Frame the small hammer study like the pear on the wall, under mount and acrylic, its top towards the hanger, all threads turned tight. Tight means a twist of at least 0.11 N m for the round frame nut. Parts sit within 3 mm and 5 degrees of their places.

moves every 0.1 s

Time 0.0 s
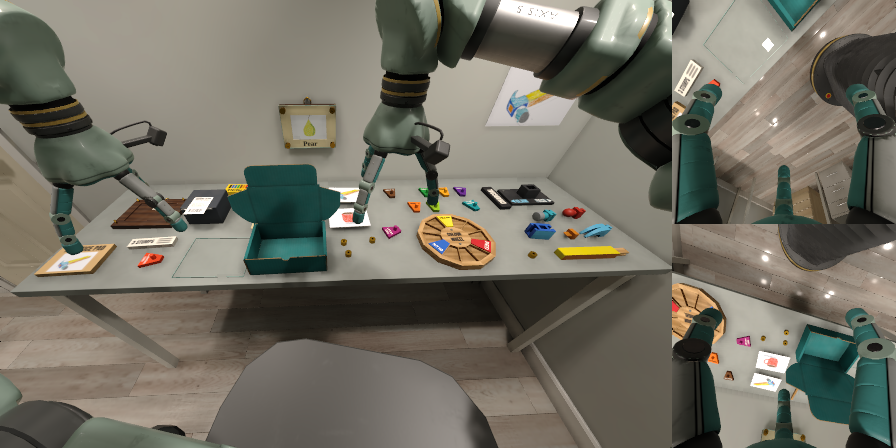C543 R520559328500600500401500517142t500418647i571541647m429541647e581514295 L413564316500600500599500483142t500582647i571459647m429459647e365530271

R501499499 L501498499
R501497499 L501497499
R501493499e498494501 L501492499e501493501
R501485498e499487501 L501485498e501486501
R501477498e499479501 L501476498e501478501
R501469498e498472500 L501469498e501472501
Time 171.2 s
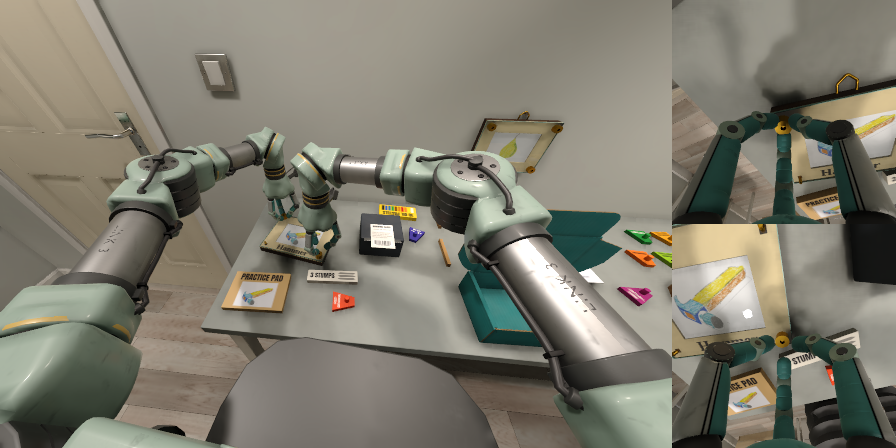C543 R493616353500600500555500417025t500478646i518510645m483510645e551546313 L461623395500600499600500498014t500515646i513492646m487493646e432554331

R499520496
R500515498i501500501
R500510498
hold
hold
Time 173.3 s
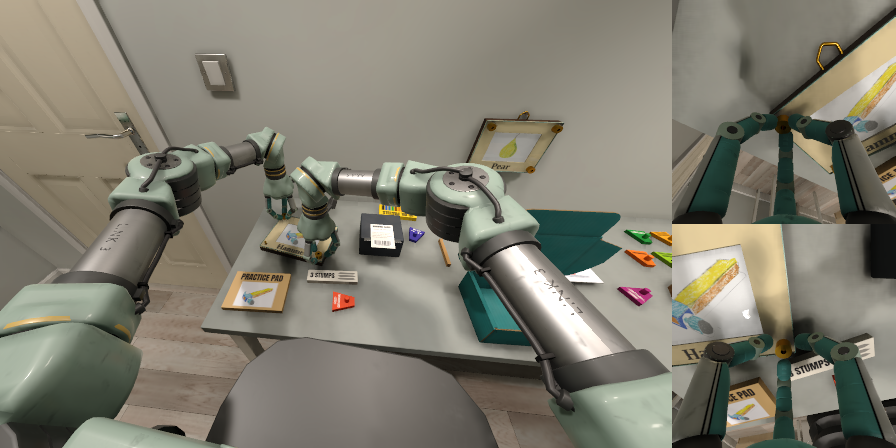C543 R493623353500600500555500417030t500477646i520511647m480512646e550550314 L461623395500600499587499452013t500514646i513491647m487495646e432553332

hold
L500498498500504500500t500489495i485513490m518503491
L500498498500509500500t500484491i479517484m525506485
L500498498500512500500t500483491
L500498498500513500500i479518484m525506485
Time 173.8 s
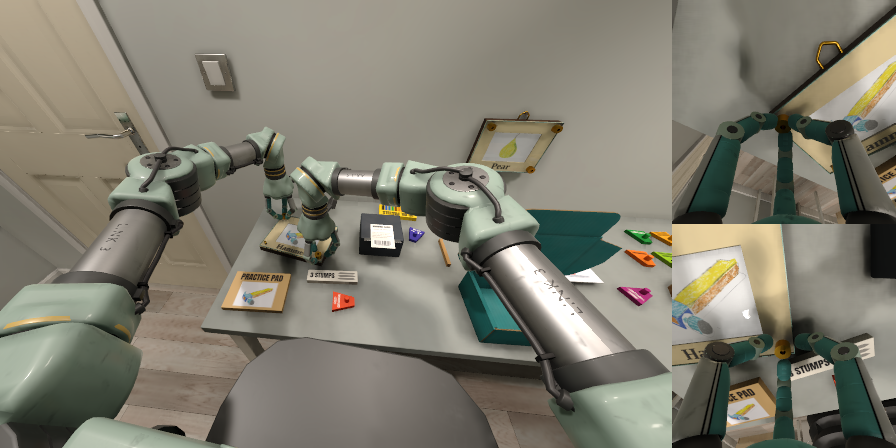C543 R493623353500600500555500417030t500477646i520511647m480512646e550550314 L461623395500600499585499448012t500514645i513491646m488495646e432553332

L501498498500510500500
Lm525505485
hold
hold
hold
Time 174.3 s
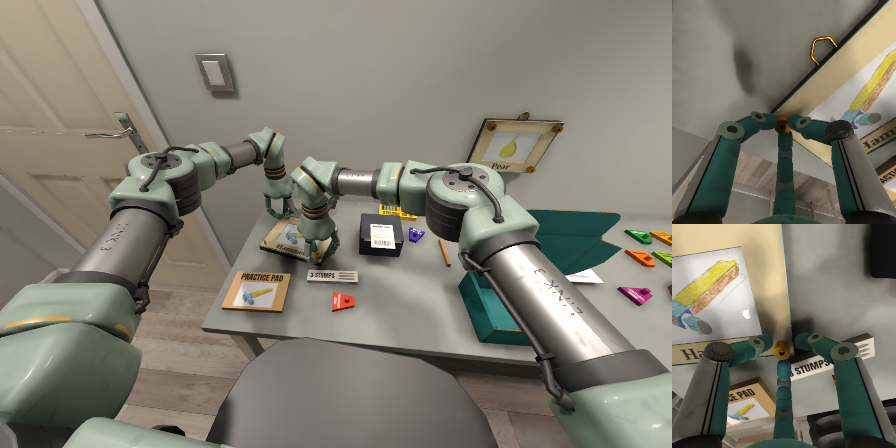C543 R493623353500600500555500417030t500477646i520511647m480512646e550550314 L461623395500600499581499441012t500514645i513491647m488495646e433553332

L500498497500504500500
L500498497500507500500
L500498497500510500500i479519484m525504486
L500498497500510500500
hold
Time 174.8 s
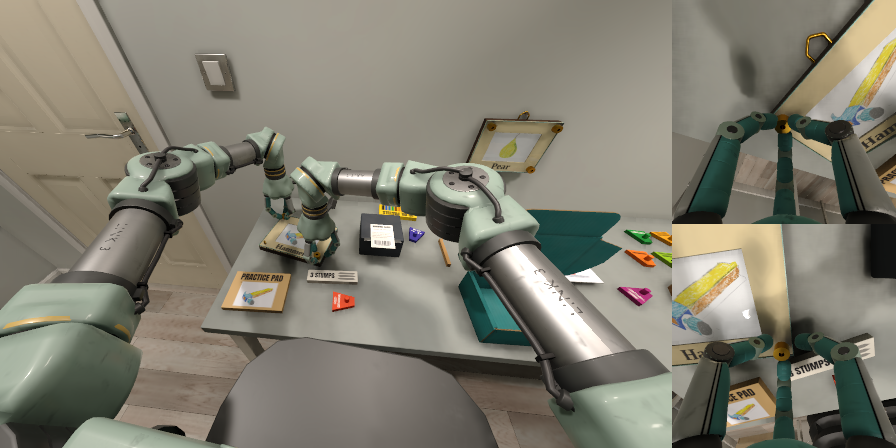C543 R493623353500600500555500417030t500477646i520511647m480512646e550550314 L461623395500600499575499434012t500514645i513491647m488495646e432553331

hold
Li480520483m525503486
L501498498
hold
L501498498
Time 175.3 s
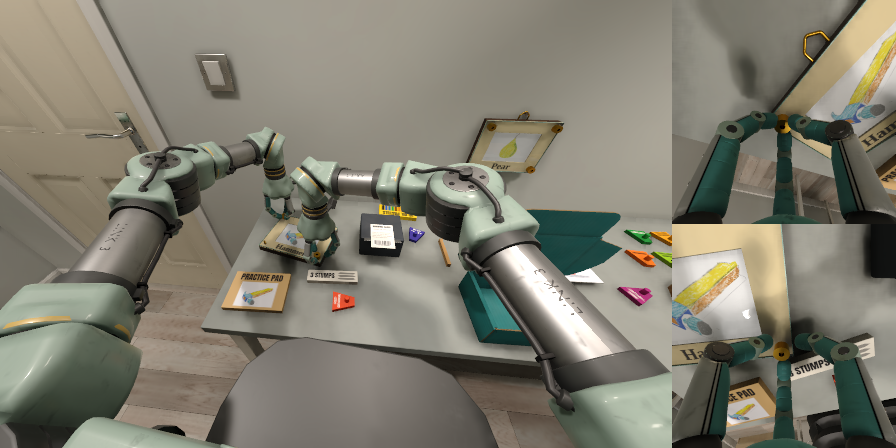C543 R493622353500600500555500417030t500477646i520511647m480512646e550550314 L461623395500600499574499433012t500514645i514492646m489494646e432553331

L501498498500502500500
L501498498500504500500
L501498498500507500500
L500498498500509500500
L500498498500510500500m524502486
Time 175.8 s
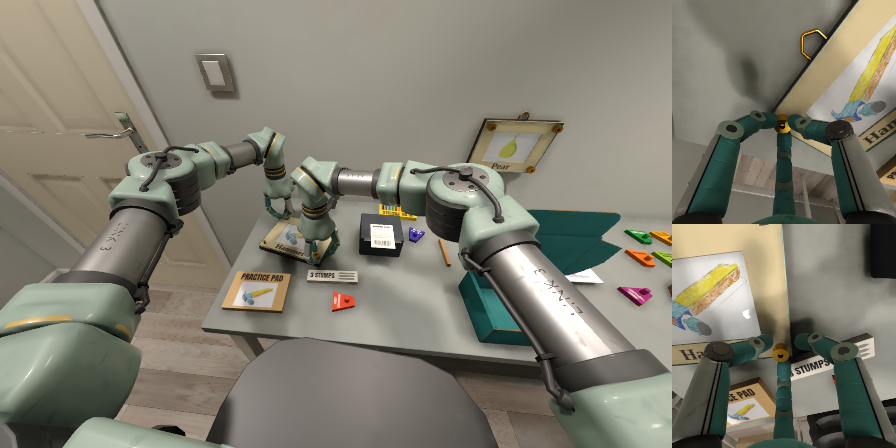C543 R493623353500600500555500417030t500477646i520511647m480512646e550550314 L461623395500600499570499429012t500513645i514492647m489494646e433553332

hold
hold
hold
hold
L501498497501501501500
Lt501485492i478520483m523502488
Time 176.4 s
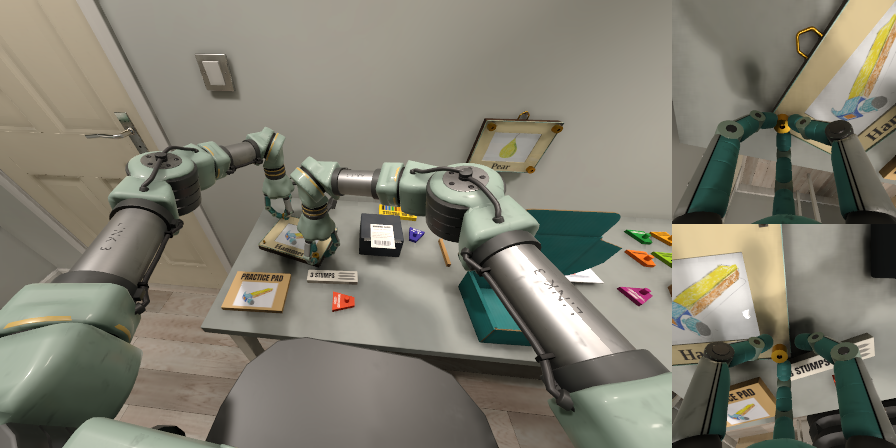C543 R493623353500600500555500417030t500477646i520511647m480512647e550550314 L461623395500600499566499425012t500513645i514492647m489493645e433553332

hold
L500498498500501500500
L500498498
hold
Rm501499500
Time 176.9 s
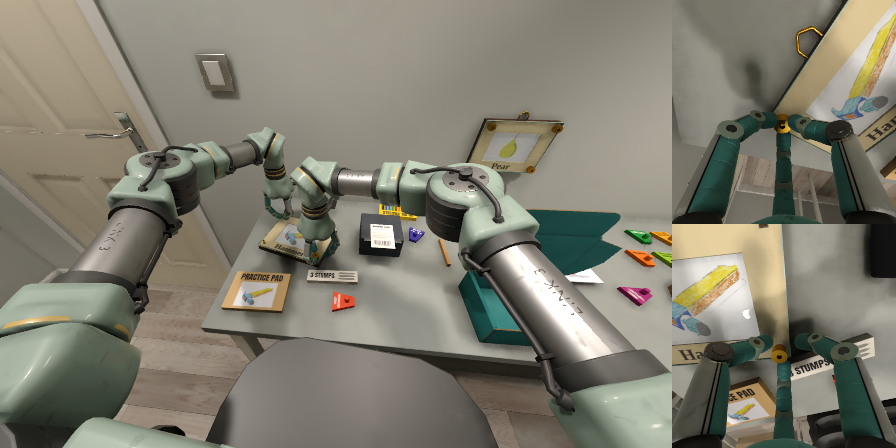C543 R493623353500600500555500417030t500477646i520511647m480512647e550550314 L461623395500600499566499424012t500513645i514492647m489493646e432553331

L501498498500501500500t501484491i476521481m524503487
L501498497500504500500i475521480m525504486
L501498497500509500500t501483490
L501498497500512500500t501483490
L501498498500514500500
hold
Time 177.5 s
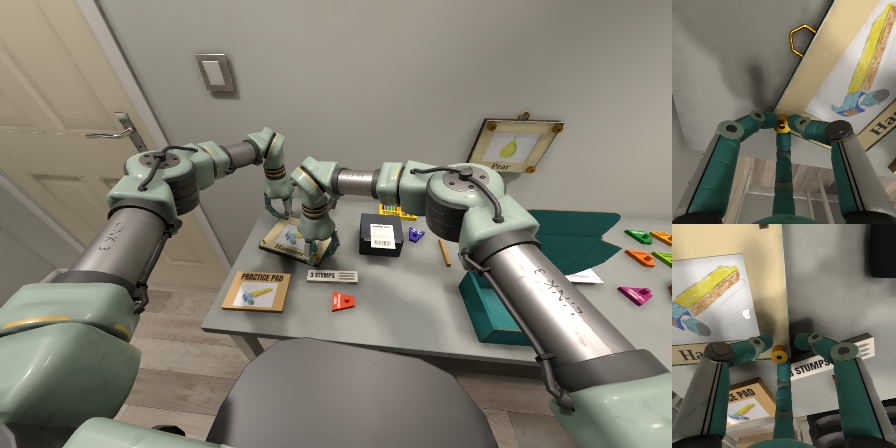C543 R493623353500600500555500417030t500477646i520511647m479512647e550550314 L461623395500600499558499419012t500513645i514491647m489493646e432552331

L501498498500507500500
hold
Rm502498499
hold
hold
Rt500498500i502501500m500500499 L500498497500497500500t500492496i486511492m512503494
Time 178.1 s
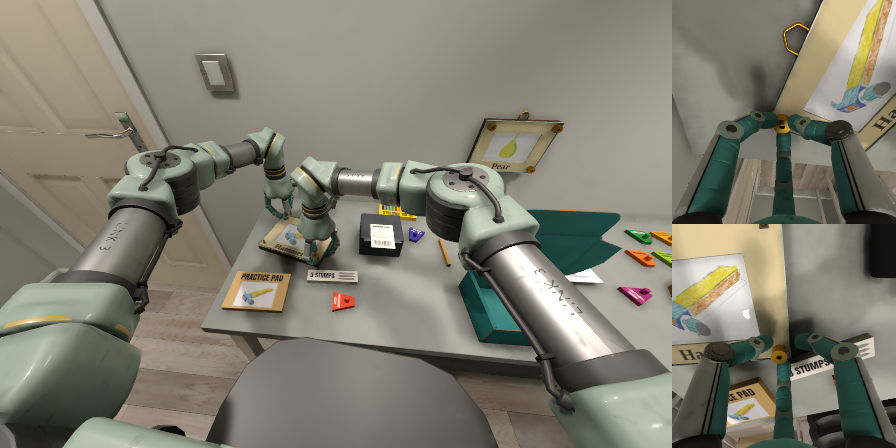C543 R493623353500600500555500417030t500477646i520511647m480512647e550550314 L461623395500600499554499416012t500513645i514491647m489493646e432552331

L500498497500494500500t500501500i499500500m501500500
L500498497500491500500t500502500i501500500m499499500
L500498498500490501500t500503500i503499500m498498500
L501498498500492501500t500503500i503499500m497498500
Rm500499500 Lt500508500i506497499m492495500
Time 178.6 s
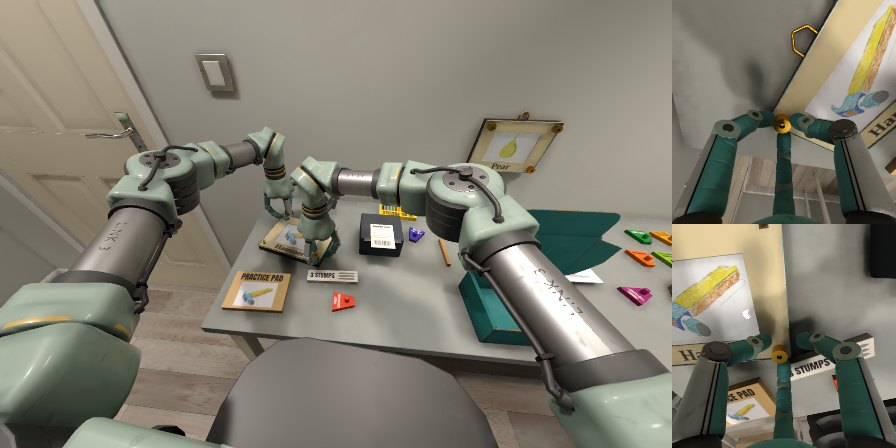C543 R493623353500600500555500417033t500475646i522512647m479512646e550550314 L461623395500600499562500422020t500517645i517489647m486492646e432552332

hold
R501497498m499500500 L501497498t500506501
R501490498 L500493498t500503501m497498500
R501481498 L500487498
R505469494 L500480498i500501500
